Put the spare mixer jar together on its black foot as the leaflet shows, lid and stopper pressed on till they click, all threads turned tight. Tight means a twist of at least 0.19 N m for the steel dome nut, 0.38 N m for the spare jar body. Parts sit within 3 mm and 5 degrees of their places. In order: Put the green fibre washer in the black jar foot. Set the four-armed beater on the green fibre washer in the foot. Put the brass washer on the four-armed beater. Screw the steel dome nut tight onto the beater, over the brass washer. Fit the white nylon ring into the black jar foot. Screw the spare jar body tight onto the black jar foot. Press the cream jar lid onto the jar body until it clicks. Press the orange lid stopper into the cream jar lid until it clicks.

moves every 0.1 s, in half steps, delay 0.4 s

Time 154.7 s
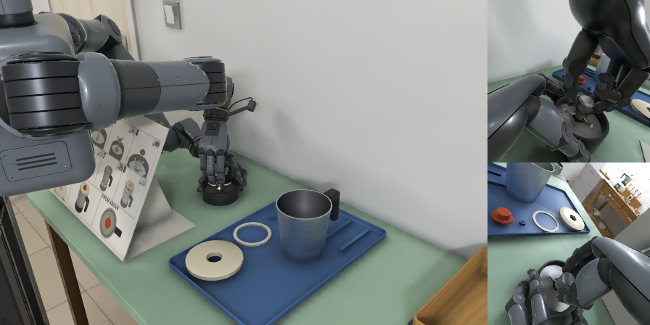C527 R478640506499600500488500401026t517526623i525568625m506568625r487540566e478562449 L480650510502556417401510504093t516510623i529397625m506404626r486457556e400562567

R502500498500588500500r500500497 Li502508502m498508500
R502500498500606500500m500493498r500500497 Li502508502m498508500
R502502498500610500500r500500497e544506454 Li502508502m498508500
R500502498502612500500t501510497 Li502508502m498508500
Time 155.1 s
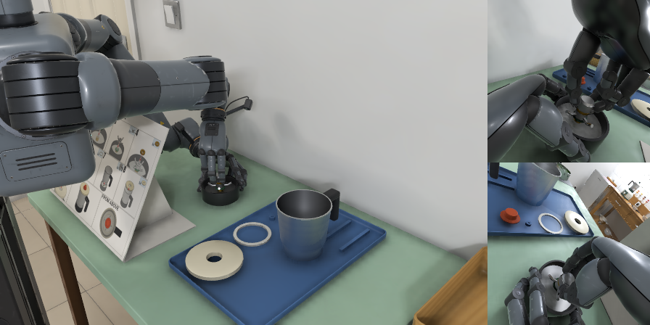C527 R478640505500600500486500401019t517531622i525567624m506567624r487540563e478562449 L480650510502556417401510504092t516509623i529397625m506404626r486457556e400561567

R500500498502612502500r500501498e570502414 Li502508502m498508500
R500500498502610502500 Li502508502m498508500
R498502500502610500500e558496397 Li502508502m498508500
R498502500502610500500r500501499e550482400 Li502508502m498508500
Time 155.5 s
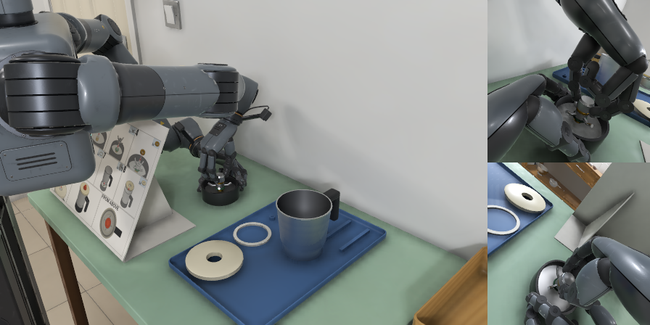C527 R479640505501600500419501441018t517531622i525566624m506566624r487540559e483564443 L480650510502556417401510504092t516509623i529397625m506404626r486457556e400561567

R498502500502608502500t501508498i500495499m500496499 Li502508502m498508500
R500500502502592502500t500503500i500498500m500499500e527462430 Li502508502m498508500
R500500502502576500500t500500499i500501500m500501500r500499501e517434467 Li502508502m498508500
R498500504502568500500t500499500i500502500m500502500e503396506 Li502508502m498508500
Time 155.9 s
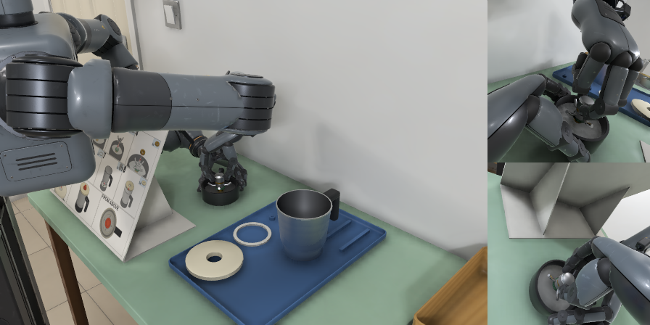C527 R479640505501600499401501511018t517531622i525566624m506565624r487541557e497563423 L480650510502556417401510504092t516509623i529397625m506404626r486457556e400561567

R498500502502546502500i500502500m500503500 Li502508502m498508500
R500498500502516502500t501499500i500503500m500503500 Li502508502m498508500
R500502500500480500500t501499500i500503500m500504500 Li502508502m498508500
R500502500500450500500e501590484 Li502508502m498508500
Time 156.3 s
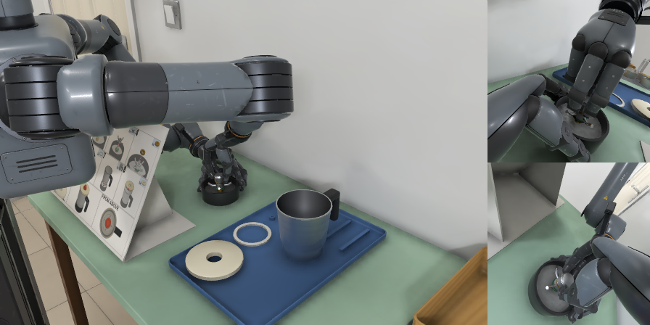C527 R478640505501600499436501577021t516528622i525567624m506566624r487541557e504553409 L480650510502556417401510504092t517509623i529397625m506404626r486457556e400562567

R502502500500436500500 Li502508502m498508500
R504502498500424500500t500500499 Li502508502m498508500
R502500500498406500500t500498500m500501500r500500503 Li502508502m498508500
R500500502498394502500t500497500i500501500r500499505 Li502508502m498508500
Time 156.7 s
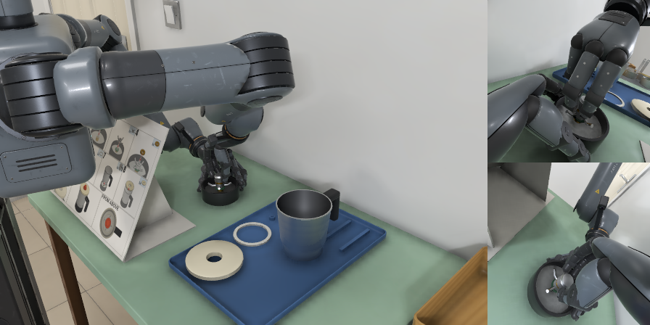C527 R478640505500600500437501578028t517526623i526570624m506570624r487541558e504546411 L480650510502556417401510504092t516509623i529397625m506404626r486457556e400562567

R500498504498390502500t500496501r500499506e450514604 Li502508502m498508500
R502498504498388500500m500501501r500500505 Li502508502m498508500
R502498504498388498500i500501501r500500504 Li502508502m498508500
R500498502498390498500e432494588 Li502508502m498508500
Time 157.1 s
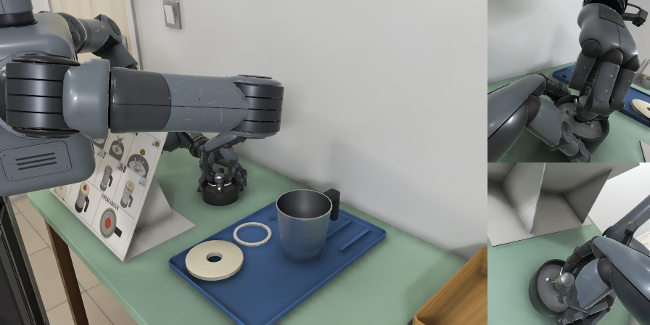C527 R479640504501600500407501535029t517525622i526571624m506571624r487541558e501562416 L480650510502556417401510504092t517509623i529397625m506404626r486457556e400561567

R502498502498390498500i500501500 Li502508502m498508500
R502498504498390498500t500505501i499494500m500494500 Li502508502m498508500
R500500504498390498500t500511501i499493500m500489500e467484533 Li502508502m498508500
R502500502498414498500t500508500i500495500m500495500 Li502509502m498508500
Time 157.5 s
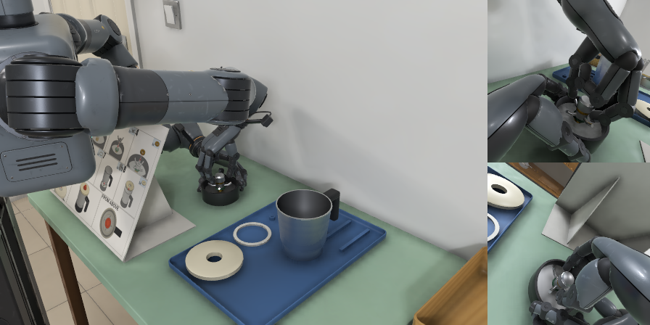C527 R479640505499600501416500445034t517521623i526572625m506573625r487540566e488565437 L480650510502556417401510504092t517509623i529397625m506404626r486457556e400562567

R502500500498458498500t500502499i500499499m500500499 Lt501478504i502509502m498508500
Rt501504498i500497499m500499498r500501498 Li502509502m498508500
R504500502500498498500t501510496i500494498m500495497r500500497 Li502509502m498508500
Rr500500497 Li502508502m498508500
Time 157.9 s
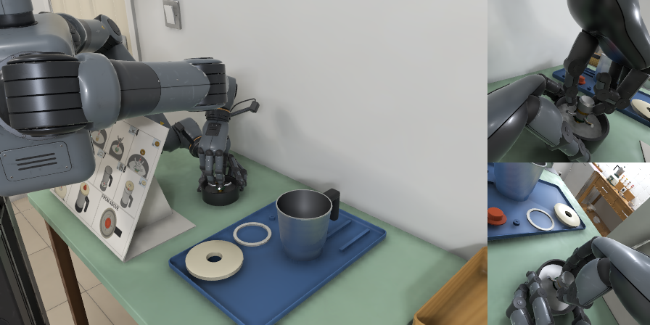C527 R478640505499600500482500402023t517528624i525569625m506566625r487540566e478562448 L480650510502556417401510504092t517509623i529397625m506404626r486457556e400561567

Rt501511497i499491498m500492498r500500497 Li502509502m498508500
Rr500500497 Li502509502m498508500
Rr500500497 Li502509502m498508500
Rr500500497 Li502509502m498508500
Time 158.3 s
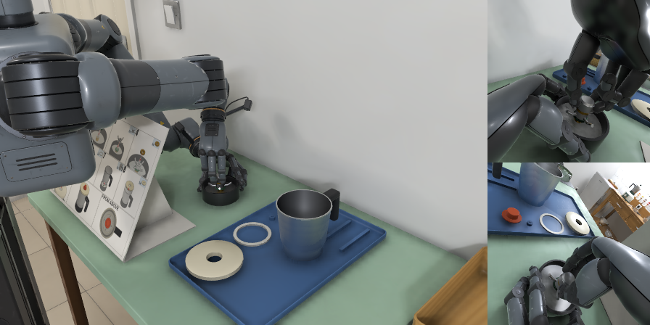C527 R478640505499600500493499400019t517531622i525568624m506567624r487540564e477561449 L480650510502556417401510504092t517509623i529397625m506403626r486457556e400561567

L500500500500500500500i502509502m498508500 B500500500
Rr500501498 Li502509502m498508500
Li502509502m498509500
Li502509502m498509500
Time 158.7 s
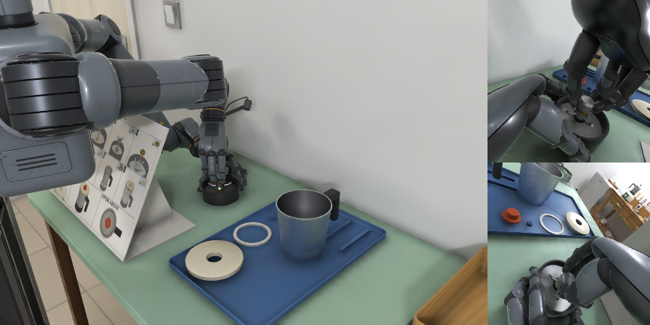C527 R478640505500600499493499400019t517531623i525567625m506566624r487540560e477561449 L480650510502556417401510504092t517509623i529397624m506403626r486457556e400561567

Rr500501499 L500500500500500500500i502509502m498509500
Lt501479504i502509502m498509500
Li502509502m498509500
Li502509502m498509500
Lt501485503i502505501m499506500
L498504496500500502500t500496501i501501501m500502500
Rt500509498i500493499m500494498r500501499 L499506494502500504500t500501500i500499500m500499500
Rt500510497i499493498 Lt500501499i500498499m500499500
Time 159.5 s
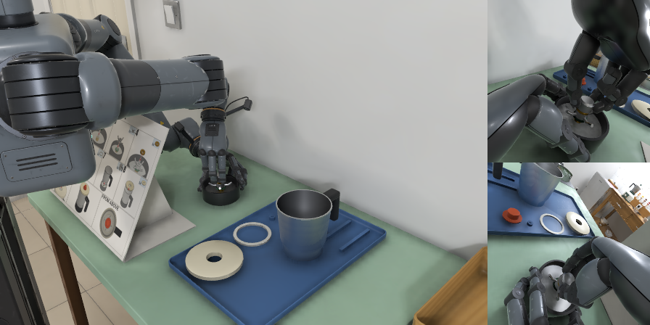C527 R479640506500600500493500400018t517531623i525567625m506566624r487542557e477561449 L480650510503556417401511504092t516509623i529397624m506403626r486457556e399561567

Rt501511497i499492498m500493498 L498506496t500501499m500498500
Lt500501500
Rm500493497
Lt501500500
L496504500
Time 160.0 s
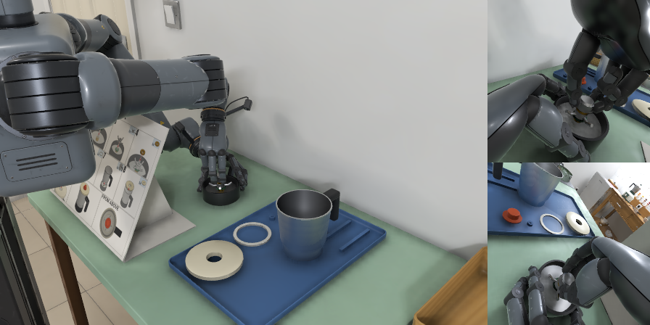C527 R479640506500600500493500400019t517531623i525567625m506566624r486543557e477561449 L480650510502556417400509503095t516510623i529396624m506402626r486457556e400561567

hold
hold
hold
hold
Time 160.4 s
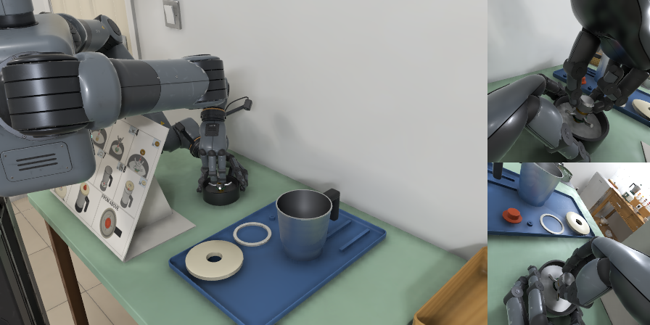C527 R479640506500600500493500400018t517531623i525566625m506566624r486543556e477561449 L480650510502556417401509503096t516512622i529395624m506400626r486457556e400562567

Li500501500
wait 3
Lt500499500
hold
hold
Lt500499499
Lt500498499
Lt500496500
Lt500495501
hold
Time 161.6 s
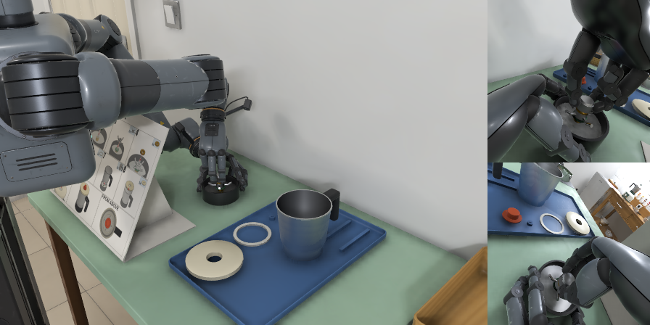C527 R478640506500600500493500400018t517531623i525566625m506566624r486543556e477561449 L480650510502556417401509504096t517512622i529396624m506400626r486457556e400562567

L498504498
hold
hold
hold
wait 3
